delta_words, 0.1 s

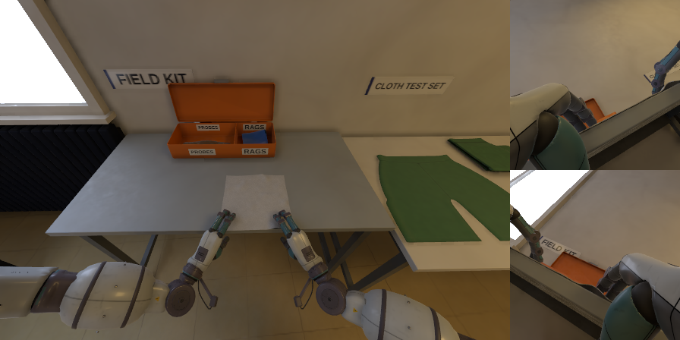R 101 657 337, -38 49 79, -23 -87 43, 89, tips 21 3 153, 30 113 154, 6 113 155. L -103 654 337, 37 48 80, -19 88 -44, 90, tips 21 -3 153, 30 -113 155, 6 -113 154. Base. Head 0 45. Camera 1447, 0 71 71, 100 0 0

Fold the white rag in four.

R down 1 tipaway 0 close 1t500500500i500500500m500500500 L down 2 open 1t500500500i500500500m500500500 B500500500
